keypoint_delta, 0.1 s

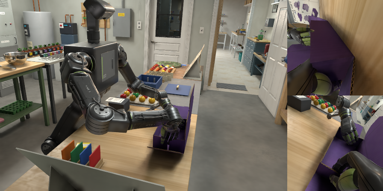R 111 566 908, -19 98 7, 34 0 94, 0, tips 18 43 122, 22 56 124, 4 56 124, -12 54 121, -29 56 109. L 225 595 1119, 73 66 -19, 26 0 97, 0, tips 15 -40 124, 21 -52 126, 3 -52 125, -12 -53 121, -28 -52 110. Base. Camera 617, 1 34 94, 100 -3 0

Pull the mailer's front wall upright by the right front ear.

R499493500500500499500500499t498499500i497501500m500500500r500504501l501501500 L494521505510487496510487496t506465481i499521490m501509495r500503499l501502499 B500500500
